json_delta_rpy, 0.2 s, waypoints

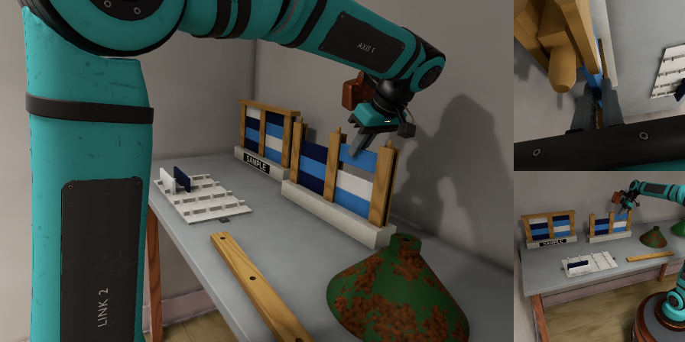R 686 -45 190, 20 46 -87, -92 39 0, 8. Base. Camera -67 -318 371, 77 57 -30, 60 -80 5

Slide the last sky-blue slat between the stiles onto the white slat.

{"arm": {"position": {"x": -1.0, "y": -0.1, "z": -22.2}, "rotation": {"roll": -0.1, "pitch": 0.0, "yaw": 0.0}, "grip": 0.00}, "base": {"forward": 0.1, "left": 0.1, "turn_left": 0.0}}
